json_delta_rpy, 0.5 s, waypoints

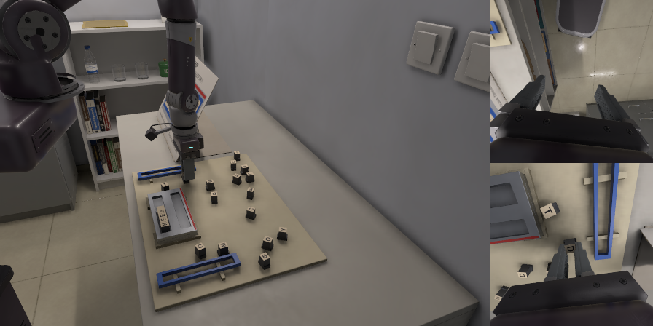R 263 -413 861, 0 1 -100, 95 32 0, 17. L 351 -17 1031, 0 0 -100, 0 100 0, 94. Base. Camera -559 -495 1381, 86 -8 -51, -9 -100 2

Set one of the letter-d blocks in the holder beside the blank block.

{"right": {"position": {"x": -27.0, "y": 12.8, "z": 43.4}, "rotation": {"roll": 0.0, "pitch": 0.0, "yaw": 2.0}, "grip": 0.13}, "left": {"position": {"x": -0.2, "y": 0.2, "z": 0.1}, "rotation": {"roll": -0.1, "pitch": -0.1, "yaw": 0.0}}}
